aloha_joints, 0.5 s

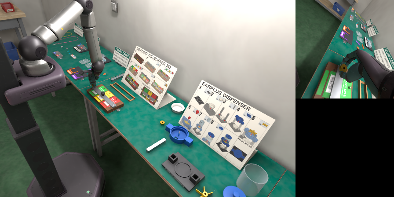R joints -17 68 -8 110 -72 -43 7, 398 171 857, 0 0 -100, 16 99 0, 20, tips 15 29 124, 24 63 125, 6 64 125, -10 43 56, -22 42 51. Torso joints 864. Base. Camera -114 -956 1683, 54 57 -62, 76 -65 5
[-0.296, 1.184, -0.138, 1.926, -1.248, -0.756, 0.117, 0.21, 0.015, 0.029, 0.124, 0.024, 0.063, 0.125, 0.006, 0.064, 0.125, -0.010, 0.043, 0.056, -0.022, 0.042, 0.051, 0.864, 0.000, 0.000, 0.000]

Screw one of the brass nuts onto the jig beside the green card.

[-0.669, 1.207, -0.175, 2.126, 0.046, -0.796, 0.292, 0.05, 0.018, 0.048, 0.118, 0.022, 0.054, 0.122, 0.006, 0.056, 0.122, -0.010, 0.043, 0.056, -0.021, 0.042, 0.051, 0.864, 0.000, 0.000, 0.000]
